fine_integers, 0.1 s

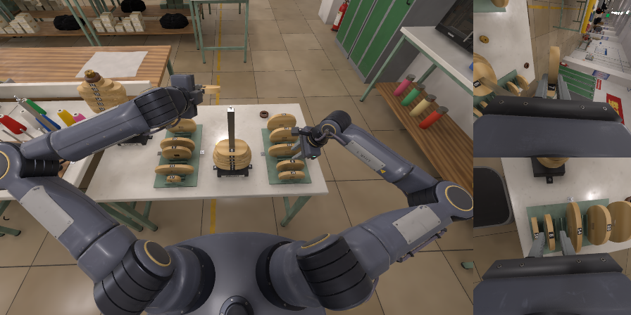R 476 -256 171, 21 25 -94, 98 -4 21, 31. L 556 102 416, 86 -25 -44, 45 -2 89, 16. Base. Camera 44 -3 788, 56 -2 -83, -3 -100 0
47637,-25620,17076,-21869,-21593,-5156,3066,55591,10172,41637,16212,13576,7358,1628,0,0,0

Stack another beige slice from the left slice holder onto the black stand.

48649,-29014,14266,-21128,-21106,-3512,3066,53352,7025,40916,15261,12378,8419,45,20,-4,-2
